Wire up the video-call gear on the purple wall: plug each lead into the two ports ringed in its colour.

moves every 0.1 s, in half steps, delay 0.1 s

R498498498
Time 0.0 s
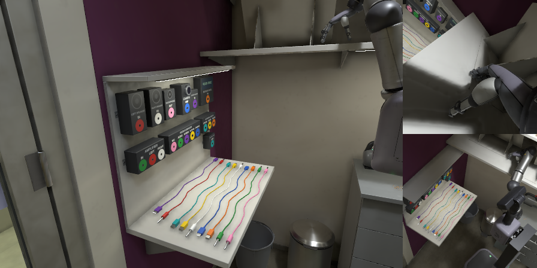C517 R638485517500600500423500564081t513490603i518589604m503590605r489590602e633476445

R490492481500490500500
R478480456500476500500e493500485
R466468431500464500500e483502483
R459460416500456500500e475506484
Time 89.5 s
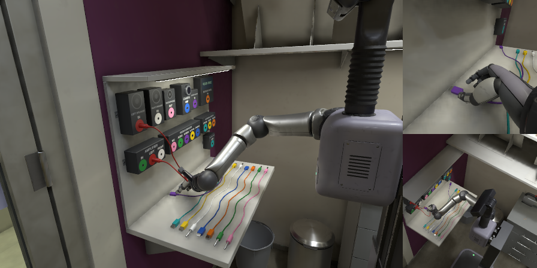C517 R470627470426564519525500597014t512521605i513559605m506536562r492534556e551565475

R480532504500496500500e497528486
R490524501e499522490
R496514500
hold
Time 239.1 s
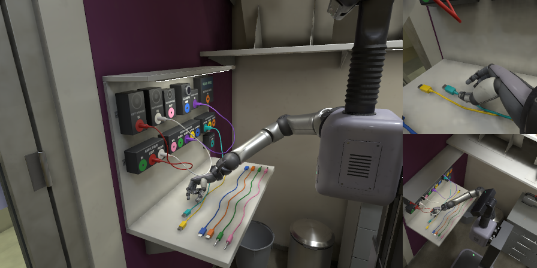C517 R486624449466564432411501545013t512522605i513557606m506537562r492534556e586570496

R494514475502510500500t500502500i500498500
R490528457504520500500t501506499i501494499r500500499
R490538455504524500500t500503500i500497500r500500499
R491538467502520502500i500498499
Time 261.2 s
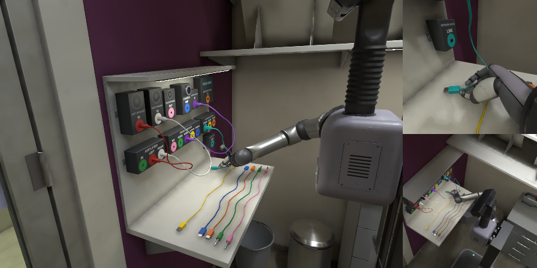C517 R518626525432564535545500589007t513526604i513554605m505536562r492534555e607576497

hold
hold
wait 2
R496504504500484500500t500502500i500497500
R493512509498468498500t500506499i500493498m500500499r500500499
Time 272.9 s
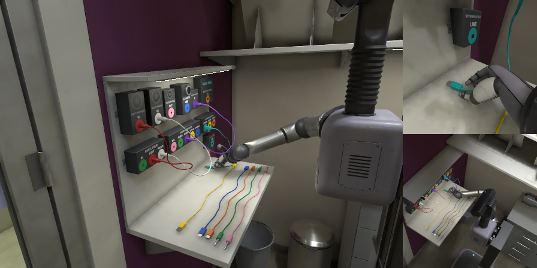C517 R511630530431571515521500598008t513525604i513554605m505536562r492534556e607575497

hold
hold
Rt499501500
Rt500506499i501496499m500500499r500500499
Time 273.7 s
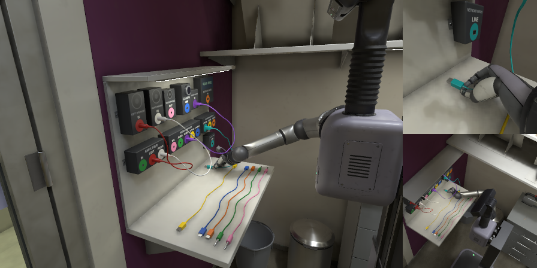C517 R510632531431571515521500598000t514531603i514548604m505536559r492534553e606576497

R500466498t499499501i500501501r500500498
R500458498
R500464498t500501500r500501499
Rt500502500i500498500
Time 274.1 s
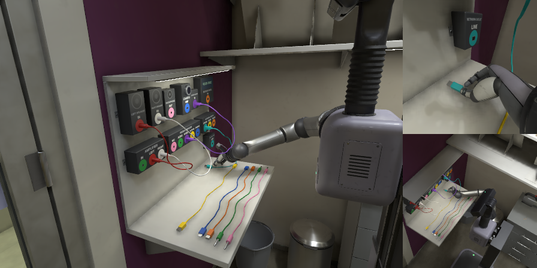C517 R510627530431571515521500598000t513530604i514549605m505536557r492534551e607573498

Rt500501501i500500501m500500505r500500505
Rt500503501i500498501
Ri500497501
Rt499505500i500495500
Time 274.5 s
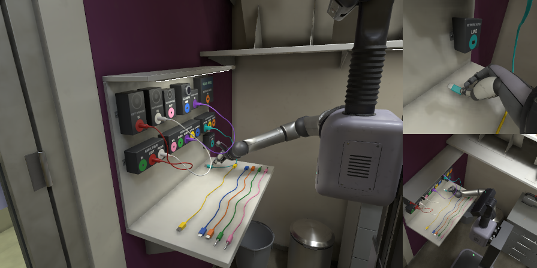C517 R510626530431571515521500598000t513532605i514548606m505536561r492534555e607573498

Rt499502499
Rt500506498i501494498r500500499
Rt501511496i502490496m500500497r500500497
Rt501509497i502492497
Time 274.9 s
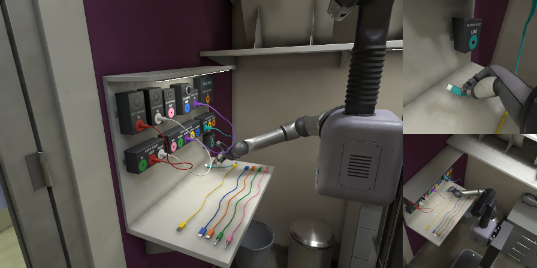C517 R510625530431571515521500598000t513535604i514544606m505536562r492534555e607573498

Rt501505499i501496499
Rm500500497r500500498
R500498496i500495498
Rt500504498i500495498r500501498
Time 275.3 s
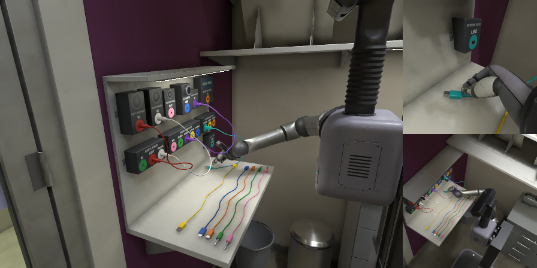C517 R510625530431571515521500598000t513536605i514545606m505536558r492534552e607573498

hold
hold
hold
Ri501496499
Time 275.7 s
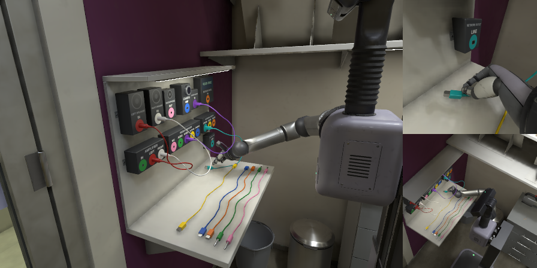C517 R510625530431571515521500598000t512535604i514544605m505536557r492535551e607573498

hold
R498498498
R498498496 B500499500
R495498492 B500497500
R493498487t501504499 B500494500
R492498481 B500492500
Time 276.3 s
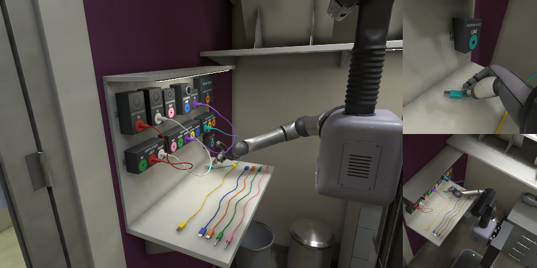C517 R510625530431571515521500598000t512536604i514544606m505536557r492535551e607573498

R490498477 B500490500
R486498471 B500488500
R485498467 B500486500
R483500464t500503499 B499485500
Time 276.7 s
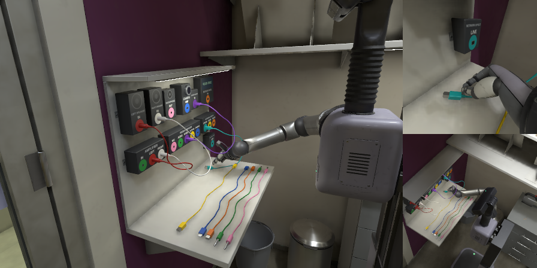C517 R510625531431571515521500598000t513536604i514544606m505536557r492535551e608573502

R481500462i500497499 B499484500
R479498460 B499484500
R479498458i501497499 B500483500
R479498460 B500484500
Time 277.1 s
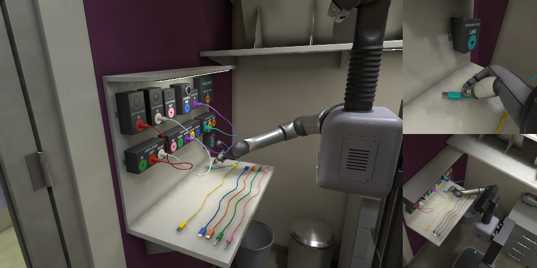C517 R511625531431571515521500598000t512535604i514545606m505536557r492535551e608575507

R479498460 B500484500
R481498462 B500485500
R483498462 B500486500
R485498467e485516493 B500488500
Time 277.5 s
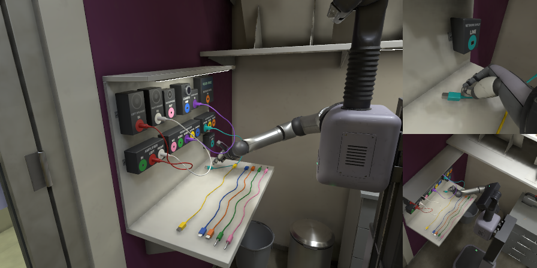C517 R511625531431571515521500598000t512535604i515545606m505536557r492535551e608576512

R486498473 B500490500
R488498475 B500492500
R491498483 B499494500
R495498488
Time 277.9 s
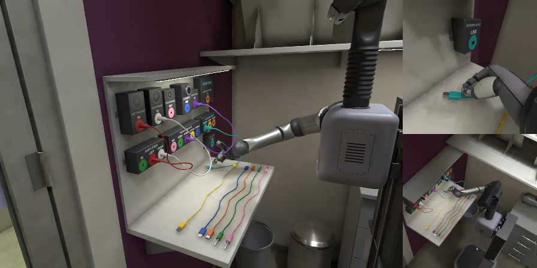C517 R510625531431571515521500598000t512535604i515545606m505536557r492535551e607578515

hold
R499498494
hold
hold
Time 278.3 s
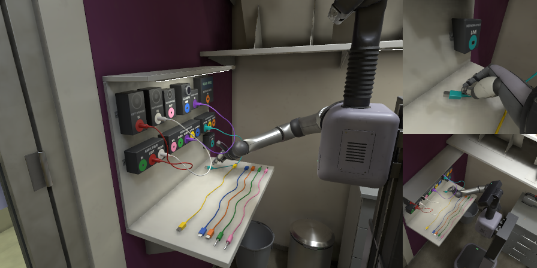C517 R510625530431571515521500598000t512535604i515545606m505536557r492535551e607579515

hold
hold
hold
R508494499500484504500t500502499i500498499m500500501
R516492501501468506500t500496499i499503500m500500502r500499502
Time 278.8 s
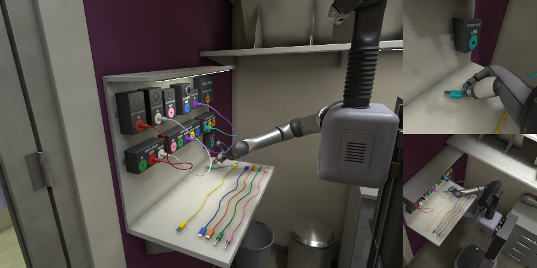C517 R510625530431571515521500598000t512535604i515545606m505536557r492535551e607579515

R524488502501456510500t500488500i499511500m500500504r500499504
R526486502501450510500t500485500i498514500m500500505r500499504
R526484502499448512500r500500503
R524486502499448510500t500494500i499506500
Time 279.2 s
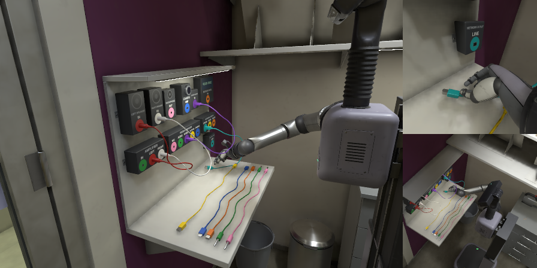C517 R513624530426567500500500600009t512524604i513555606m505536561r492534554e618573518

R518490502499462508500
hold
R506496499
Rt500501500
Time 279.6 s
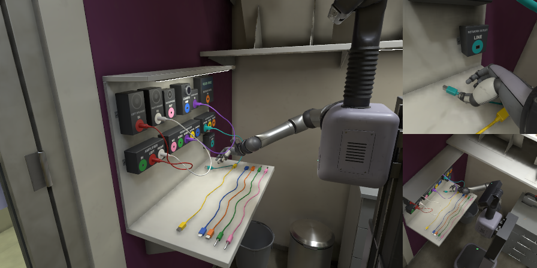C517 R516622530425565485481500598015t512520604i513559606m505536563r492534555e623569518

hold
hold
hold
R476512496500498500500
R455524492
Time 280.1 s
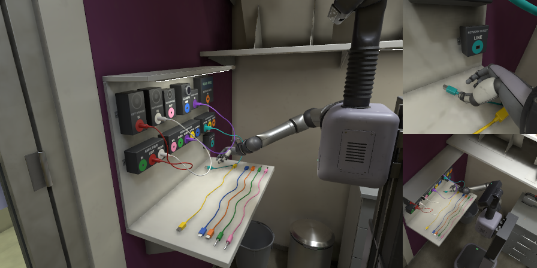C517 R516622530425564484480500598014t512521604i513559606m505536563r492534555e624569518

R443534489
R447538489
R460540493e463538489
R474538494
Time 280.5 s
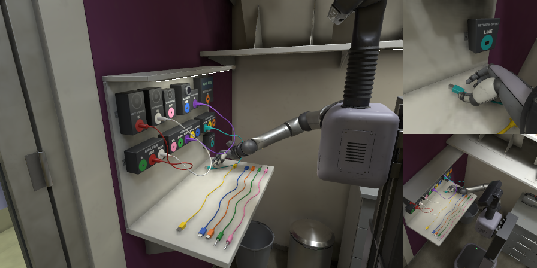C517 R509627529425564484479500598014t512521604i513559606m505536563r492534555e617573518

R486528497
hold
hold
Ri500499500
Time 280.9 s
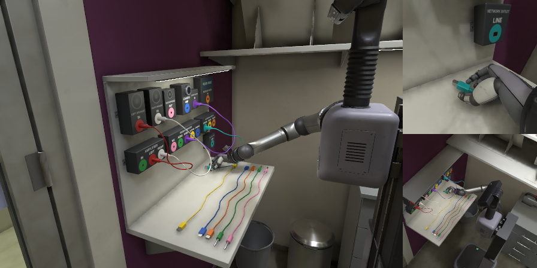C517 R506631529425564484479500598014t513521604i513559606m505536563r492534555e614578516

Rt500504500i500494499m500500499r500500499
Rt500508498i501490497m500500497r500500497
Rt500511498i501488497
R500500498t500509498m500500497
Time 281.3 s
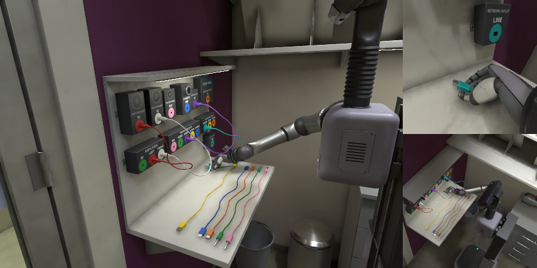C517 R506632529425564484479500598009t514524604i513554605m505536561r492534554e613578516

R500492498t499504499i500496499m500500497r500500498
R500482498t500505499i501495499r500500498
R500468498t499501500i500498500m500500497r500500498
R500458498i500499500r500500498
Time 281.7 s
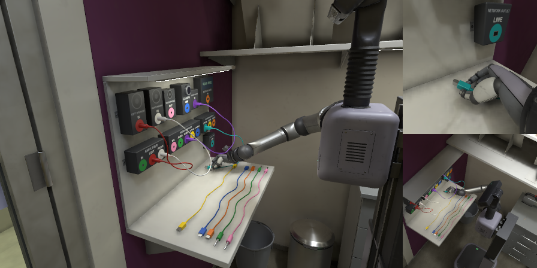C517 R506631529425564484479500598004t513527603i513550604m506536558r492534551e614577516

R500464498i500498500r500501498
Rt500503500m500501499
R500488498r500501500
Ri501497499
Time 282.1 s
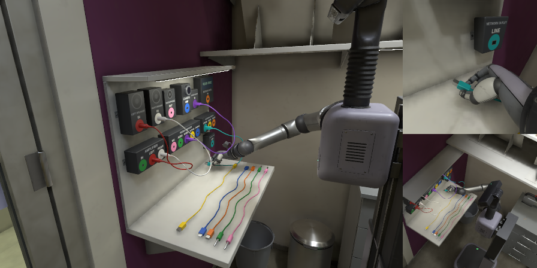C517 R506626529425564484479500598005t513526604i513551605m506537556r492535549e615575517

Rt501504499i501496499m500500501
hold
R504496494t501505499i500495499
R530486482496500500500
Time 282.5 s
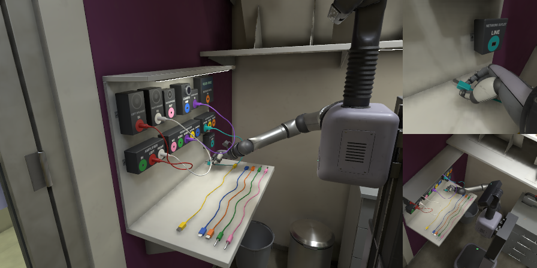C517 R506626529425564484479500598004t513527604i514550605m506537556r492535550e615575517

R559474469490500499500t501505498i501494498m500500499r500500499
R586464457486502499500t501506498i501493498
R599458450484502499500
R601458446484502499500t501507498m500500499
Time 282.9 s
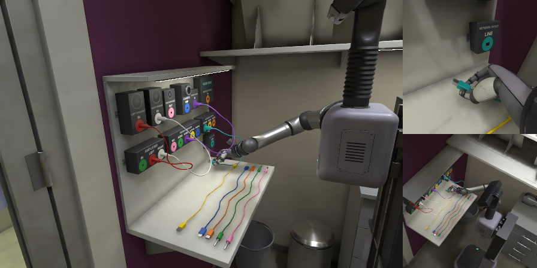C517 R512623526425564482479504598004t513527604i514550605m506537555r492535549e621571518

R599458448484504499500t501509498i501492498m500500498r500501499
R590454455480504498500t501510497i502490497
R579448467476504500500t501512497i502489496r500501499
R563438485468506499500t501513496i502487495m500501499
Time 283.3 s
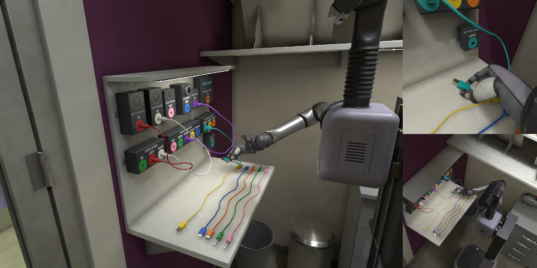C517 R528616518425563478481512597003t514528604i513550605m506537554r492536548e634561518

R552430500462506499500t501514495i502486494
R541422512458508496500t501510497i501490496r500500499
R535420517456508496500t501506498i501494498e551442472
R529420518456508498500e544446474
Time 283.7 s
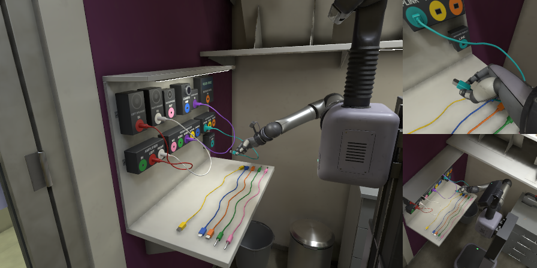C517 R537607517425559469485530594003t514528604i513549605m506538553r492536547e644551514

R526426520456508498500m500499501r500500501
R522436524458508498500
R520448528458508498500
R515462533456508498500
